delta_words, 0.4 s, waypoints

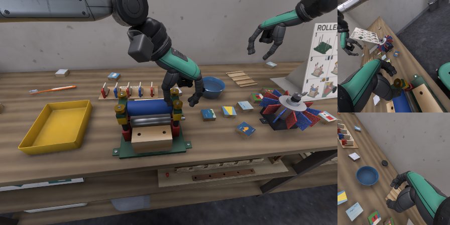R 327 199 498, -1 100 1, -53 -1 85, 38, tips 15 21 124, 24 73 126, 6 73 125, -10 40 66, -21 39 60. L 38 241 279, -1 100 0, -99 -1 -13, 42, tips 16 -17 124, 23 -75 126, 7 -74 125, -10 -40 66, -22 -39 59. Base. Head -7 36. Camera 391, 1 71 70, 100 -2 0

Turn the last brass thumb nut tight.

R down 1 tipaway 0 open 1t500500500i500500500m500500500r500500500l500500500 L left 11 up 2 near 7 tipaway 0 close 2t499498500i500500500m500500500r500500500l500500500 B500500500 E499500
